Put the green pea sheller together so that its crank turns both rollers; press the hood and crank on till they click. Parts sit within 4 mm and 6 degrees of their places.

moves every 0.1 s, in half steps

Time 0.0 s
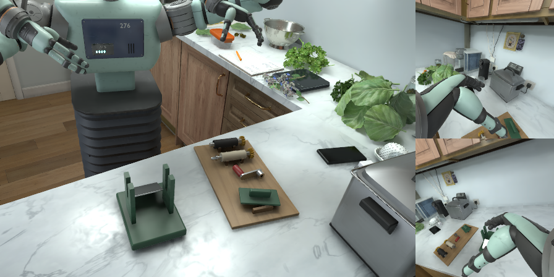C536 R436573417569558544549507413081t513490603i518589604m503590605e345602427 L529565450513562423402498481081t513510603i518411604m503411605e555550525

R500498503 L499498501
L499498501499500501500
L500500500494496505500
R499496501 L501506499488490514500
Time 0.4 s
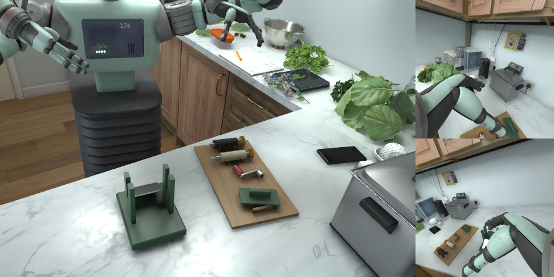C536 R437573417569558544549507413081t513490603i518589604m503590605e345602427 L529566450513560421402494479081t513510603i518411604m503411605e555550525

L503512494481484526500
L506516492472476537500e506518495
L509522489464468544500e507522493
L512528486458460552500e506522492
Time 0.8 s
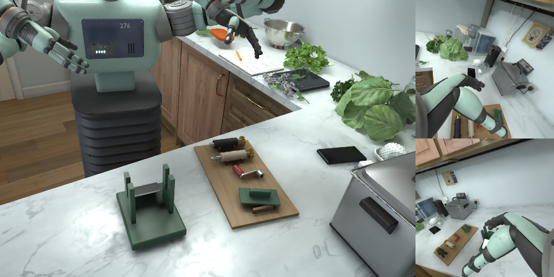C536 R437573417569558544549507413081t513490603i518589604m503590605e345602427 L531570447515544412415460466081t513510603i518411604m503411605e556553525

L513534485454454562500e509528495
L515540486449446572500e509532497
L517550489446436577500e510536499
L519556491445428581500e511540500
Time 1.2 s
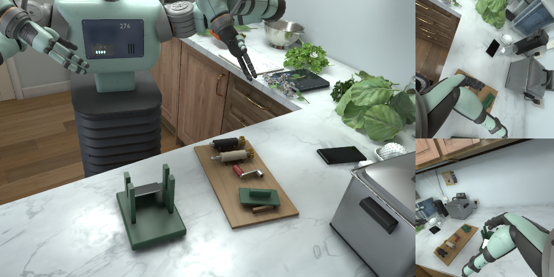C536 R437573417569558544549507413081t513490603i518589604m503590605e345602427 L535580444538522410468412465081t513510603i518411604m503411605e558560524

L517560492446422586500e510540502
L514568495447416590500e510538507
L510572496450412593500e510540510
Re503498500 L506574497453408596500e508544512
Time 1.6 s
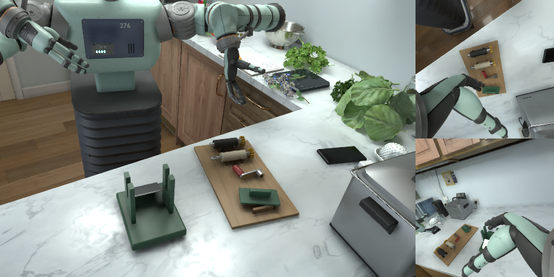C536 R437573417569558544549507413081t513490603i518589604m503590605e345601427 L539596443573530439545411509081t513510603i518411604m503411605e560568526

Re500502500 L500574497455408596500e508546514
L496572496460408595500e506544519
L492566494464410593500e505542520
L490560493468412592500e503540521
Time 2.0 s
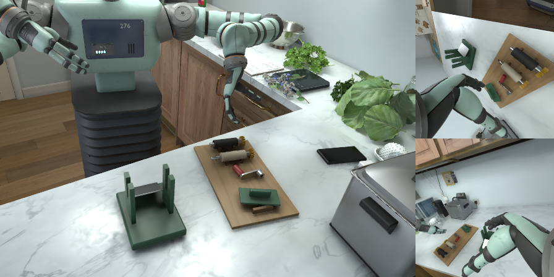C536 R437573417569558544549507413081t513490603i518589604m503590605e345602427 L538613442566571476562466571081t513510603i518411604m503411605e561578529

L489552491471416589500e502536523
L492544491474422584500
L493536490477430578500
L496528490480436573500
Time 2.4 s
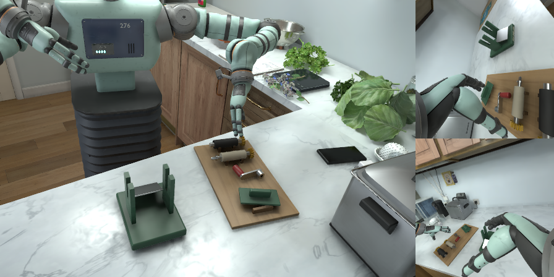C536 R437573417569558544549507413081t513490603i518589604m503590605e345601427 L536624440522597487518509598081t513510603i518411604m503410605e562585535

L499522493483444564500
L500518494487452556500
L502512496490462548500
L502506496491470538500e499512514
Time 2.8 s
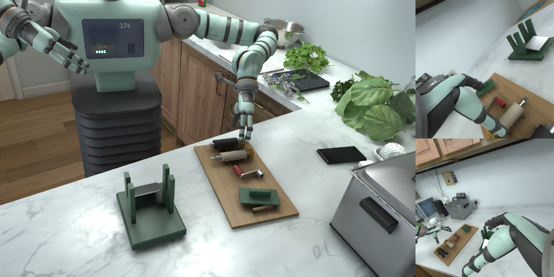C536 R437573417569558544549507413081t513490603i518589604m503590605e345601427 L535628438487597480479517596081t513510603i518411604m503410605e561589539

L501504499493478528500
R497498503 L500500500495486515500
hold
L499498501
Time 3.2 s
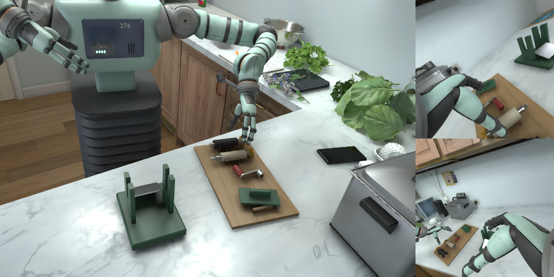C536 R437573417569558544549507413081t513490603i518589604m503590605e345602427 L535629438479595475469517593081t513510603i518411604m503410605e561591541

L499498501500500500500
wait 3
L497496503
L497494506
L498494504
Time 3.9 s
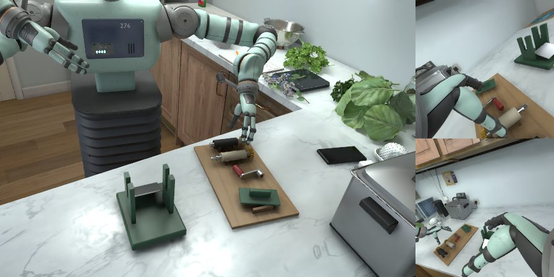C536 R437573417569558544549507413081t513490603i518589604m503590605e345602427 L535628438479595475469517593081t513510603i518411604m503410605e561590541

hold
hold
L499506501t500497501i500503501m500503500
L496516501t500492501i500509501m500509500
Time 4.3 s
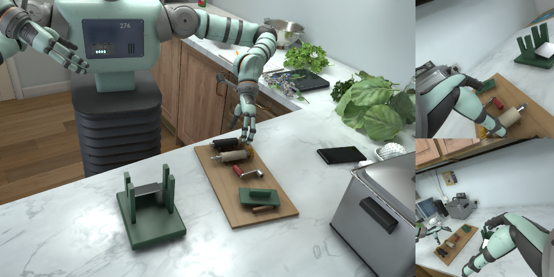C536 R437573417569558544549507413081t513490603i518589604m503590605e345602427 L535630438479595475469517593081t513509604i518412605m503412605e561591541

L496520501t500488501i500511501m500512500
L499520501t500488500i500512500m500512500
L499518501t500489500i500511500m500512500
L497518503t500489500i500511500m500512500
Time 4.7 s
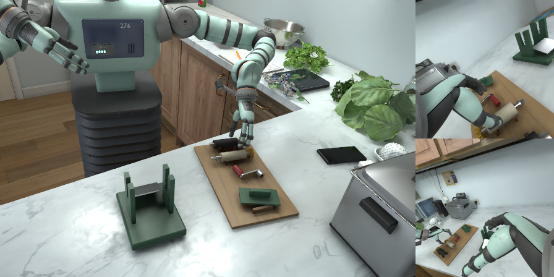C536 R437573417569558544549507413081t513490603i518589604m503590605e345602427 L534634438479595475469517593055t513495605i518428606m503427605e561594541

L497520503t500497500i500503500m500505500
L497520500t500489499i500505499m500502499
L497518500t500499500i500502500m500502500
L497518503t500496500i500505500m500505500
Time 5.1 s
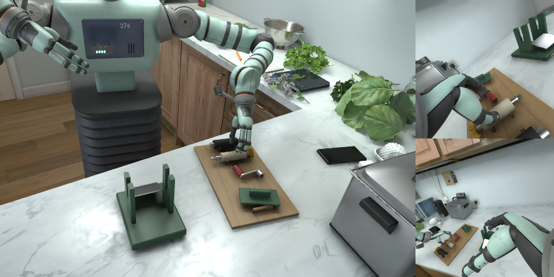C536 R437573417569558544549507413081t513490603i518589604m503590605e345602427 L534639438479595475469517593043t513488604i518433605m504432605e560598541

L497520503t500498500
L499522501t500489499i500507500m500502500
L499524501t501477495i500514497m500506499
L499528501t500498500i500502500m500501500
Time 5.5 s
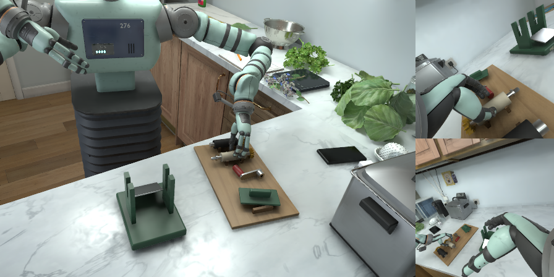C536 R437573417569558544549507413081t513490603i518589604m503590605e345602427 L534645438479595475469517593021t513474603i518443604m504437605e559602541

L499524501t500507501i500496500
L499518501t499514502
hold
Lt500503500i500498500m500499500
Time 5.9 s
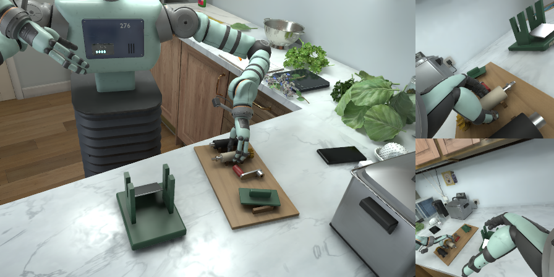C536 R437573417569558544549507413081t513490603i518589604m503590605e345602427 L534649437479595476469517593037t513486604i518437605m504437605e558605541

hold
Lt500499500
Lt500496500i500502500m500503500
L499498501t500494500i500504500m500505500
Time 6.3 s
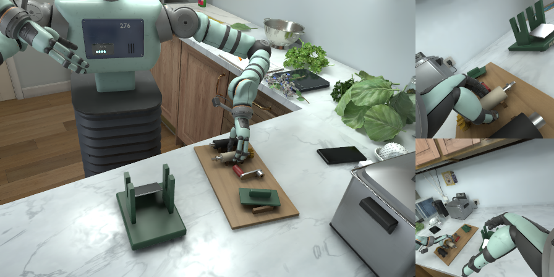C536 R436573417569558544549507413081t513490603i518589604m503590605e345602427 L534649438479595475469517593035t513485604i518437605m504437605e558604541

L499500501i500504500
Lt500496500i500504500m500505500
Lt500496500i500504500m500505500
Li500504500m500505500
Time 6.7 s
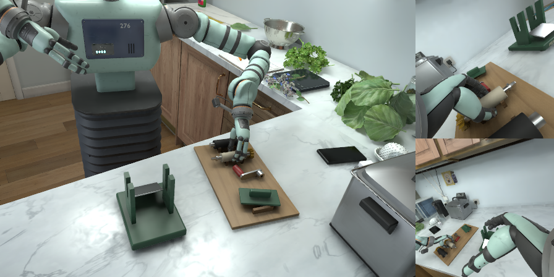C536 R437573417569558544549507413081t513490603i518589604m503590605e345602427 L534649438479595475469517593025t513480604i518441605m504442605e558605541

Lt500496500i500504500m500499500
Lt500497499i500502499m500501499
Lt501490497i500506498m500504498
Lt501484495i500510497m500507497
Lm500507498
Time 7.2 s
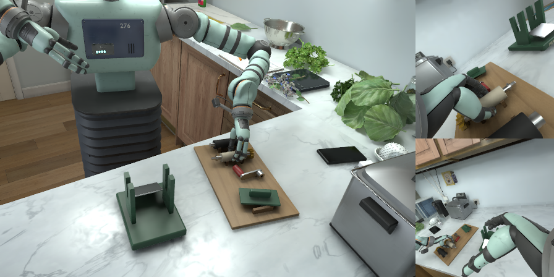C536 R437573417569558544549507413081t513490603i518589604m503590605e345602427 L534649438479595476469517593023t513478604i518442605m503443605e558605541

Li499511497
Lt501485496
L499492501
L499488501
L499478501
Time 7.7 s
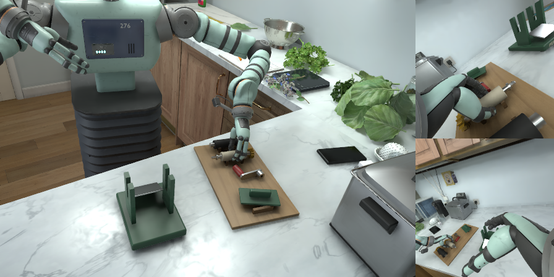C536 R437573417569558544549507413081t513490603i518589604m503590605e345602427 L534648438479595475469517593022t513478604i517443605m503443605e558604541

L499462501
L499438501
L497418500
L481410485
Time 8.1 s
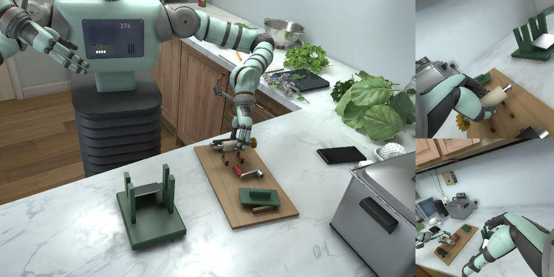C536 R437573417569558544549507413081t513490603i518589604m503590605e345602427 L534636437479595475468517593022t513478604i517443605m503443605e560596540

L463410466500498500500
L447424446500496497500
L433440431500496497500
L425452425500496497500
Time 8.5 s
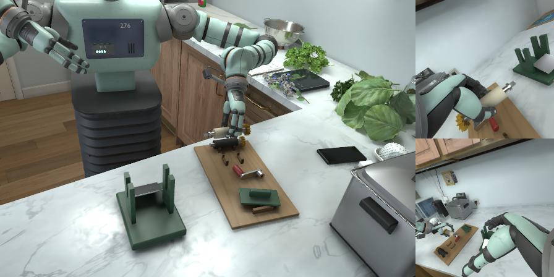C536 R437573417569558544549507413081t513490603i518589604m503590605e345602427 L524621426481595475467517593022t513478604i517443605m503443605e560595523

L422458425500494497500
L422464422500494497500
L422470422500496497500
L421474423500496497500
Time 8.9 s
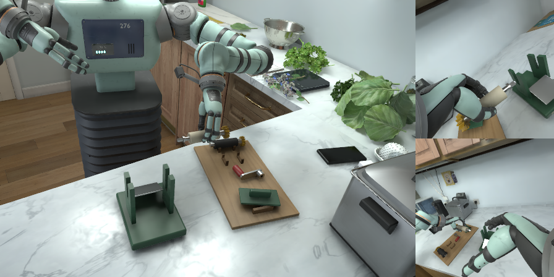C536 R436573417569558544549507413081t513490603i518589604m503590605e345601427 L507614408484596476463517592022t513478604i517443605m503443605e550596497

L422480422500494497500
L421488421
L422498422499496499500
L433510431
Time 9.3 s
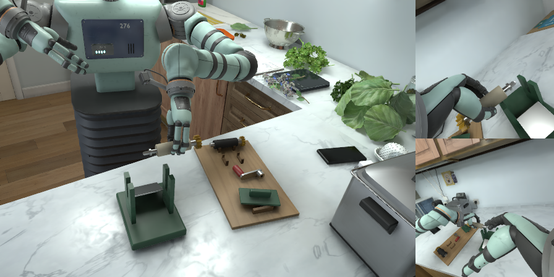C536 R436573417569558544549507413081t513490603i518589604m503590605e345601427 L490611390487596477461517590022t513478604i517443605m503443605e534594477

L444518443499498499500
L462520462
L477518478
L492510491
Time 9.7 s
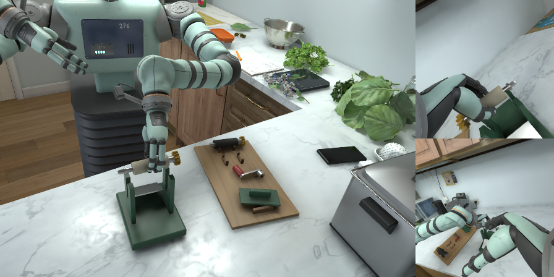C536 R436573416569558544549507413081t513490603i518589604m503590605e345601427 L480616380488596477460517590022t513478604i517443605m503443605e522595469

hold
hold
L503498503
hold
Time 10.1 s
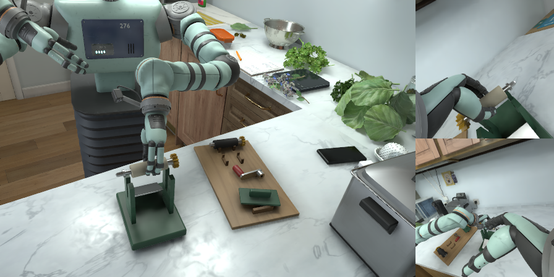C536 R436573417569558544549507413081t513490603i518589604m503590605e345602427 L480616380488596476460517590022t513478604i517443605m503443605e522595469

L504498504500502497500
L505500506502502496500
L504508504
L501512504
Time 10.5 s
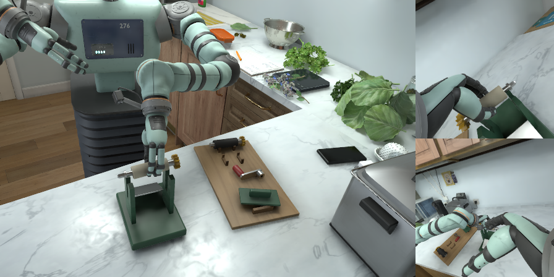C536 R436573417569558544549507413081t513490603i518589604m503590605e345602427 L481618380489597477461517590022t513478604i517443605m503443605e522596469

L500512503
L500508503
L500506503499500501500
L500506503498500504500
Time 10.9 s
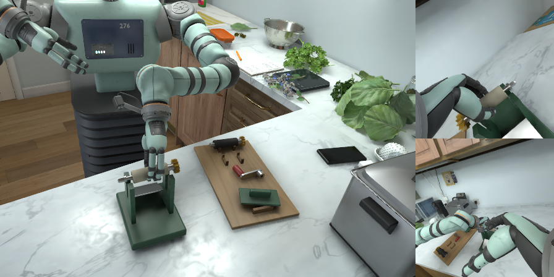C536 R436573417569558544549507413081t513490603i518589604m503590605e345602427 L480621380489597477461517590022t513478604i517443605m503443605e522597470

L500510503497500506500
L501514504495500507500
L501518504497500506500
L503524503498500504500
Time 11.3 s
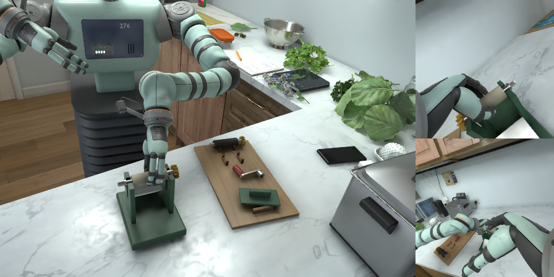C536 R436573417569558544549507413081t513490603i518589604m503590605e345602427 L480625380484595475460517590022t513478604i517443605m503443605e523600471

L503528503
L500532503
L500530503499500501500
L501526504
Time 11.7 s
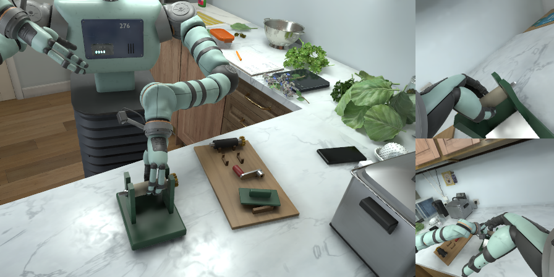C536 R436573417569558544549507413081t513490603i518589604m503590605e345602427 L480632380483595474460518590022t512478604i517443605m503444605e523605473

L503518503
L501512501
Lt502484495i500509498
L501500501
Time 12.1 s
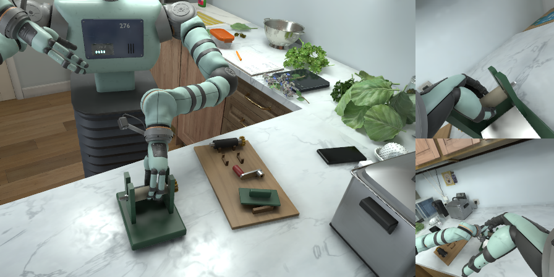C536 R436573417569558544549507413081t513490603i518589604m503590605e345602427 L480635380483595474460518590022t512478604i517444604m503444605e522606473

hold
hold
L501498501t501487497i500506499m500504499e501492499
L501500501t500496499i500502499m500501499
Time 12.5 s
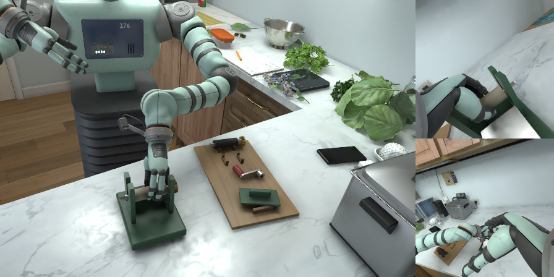C536 R436573417569558544549507413081t513490603i518589604m503590605e345602427 L480635380483595474460518590022t513478604i518444605m503444605e523606473

Lt500501500i500499500m500499500
Lt500501500
L500496503t500502500i500498500m500498500
L501492504t500502500i500497500m500497500
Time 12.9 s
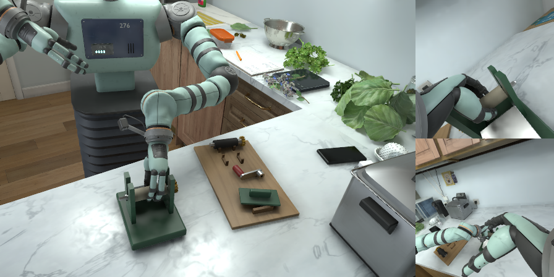C536 R436573417569558544549507413081t513490603i518589604m503590605e345602427 L480636380483595474460518590026t513481604i518442605m503443605e523605473

L501482504t500505500i500494500m500493500
L500468503t500508500i500492500m500491500
L500446503
L501428504m500495500
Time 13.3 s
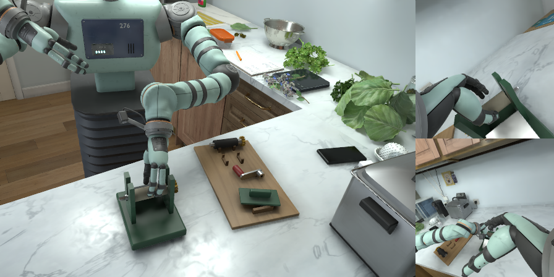C536 R436573417569558544549507413081t513490603i518589604m503590605e345602427 L480629380483595474460518590040t513487604i518435605m503434605e523603472

L505414512
L515414522
L532442549503502500500
L552474577e568490546
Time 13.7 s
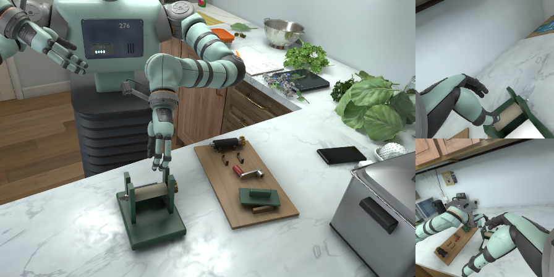C536 R436573416569557544549507413081t513490603i518589604m503590605e345602427 L484613385483595474461517590044t513489604i518433605m503432605e528596474

L562496590506502500500
L563506592507504502500
L560510589507504502500
L559512587508504500500i500499500
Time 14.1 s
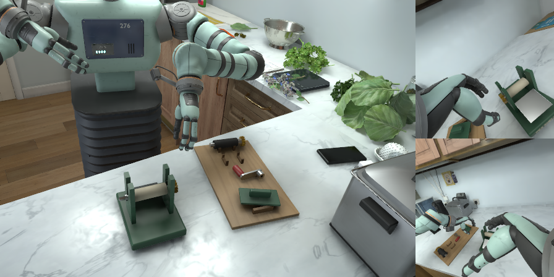C536 R436573417569558544549507413081t513490603i518589604m503590605e345602427 L497614404482596478462514592044t513489604i518433605m503432605e545596489

L559512587510504502500
L560516589510504502500
L560520589508504500500
L559522587508504500500
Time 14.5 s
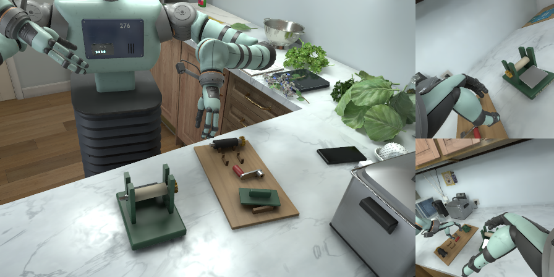C536 R436573417569558544549507413081t513490603i518589604m503590605e345602427 L510618423481597484465509593044t513489604i518432605m503432605e556594509

L558528586508504500500
L556534584508502500500
L554542581508502500500
L550548574508504500500
